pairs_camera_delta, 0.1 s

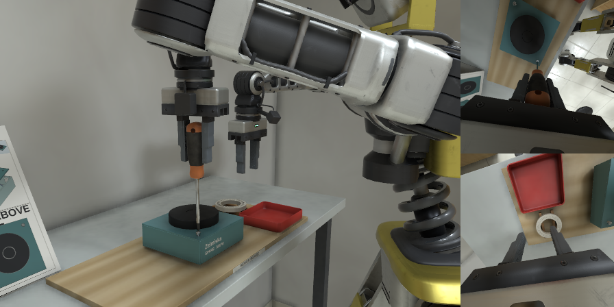R 44 33 1045, -1 98 19, -57 16 -81, 51. L -61 3 742, 1 98 19, 92 7 -39, 33. Base. Camera 368, 0 -98 -19

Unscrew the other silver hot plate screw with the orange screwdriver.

R: position x=+0 y=+0 z=+0 rotation rx=+0.0 ry=-0.2 rz=+0.0 | L: position x=+0 y=-20 z=-4 rotation rx=+0.2 ry=+6.3 rz=+1.7 grip=-10 | base forward=+0 left=+0 turn_left=+0.0
